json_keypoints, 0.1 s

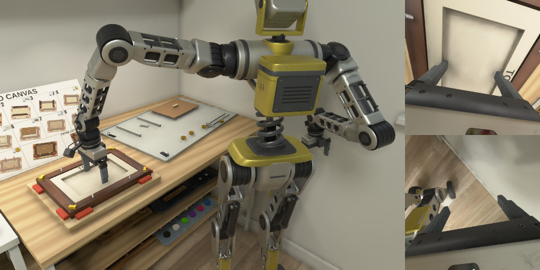R 113 -307 -16, -1 -20 -98, 11 -97 20, 110. L 49 618 43, 0 0 -100, 80 60 0, 108. Base. Camera -822 446 637, 86 -21 -46, -22 -98 4
{"right": {"points": [114.6, -283.4, 101.9, 105.9, -244.2, -28.5, 119.9, -370.8, -2.8]}, "left": {"points": [48.4, 617.9, 162.5, 99.8, 656.3, 42.7, -2.6, 580.1, 42.4]}, "base": [0.0, 0.0, 0.000]}

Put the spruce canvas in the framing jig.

{"right": {"points": [114.6, -283.3, 102.0, 105.9, -244.1, -28.4, 119.9, -370.7, -2.7]}, "left": {"points": [48.4, 617.9, 163.6, 96.1, 653.5, 43.7, 1.1, 582.8, 43.4]}}
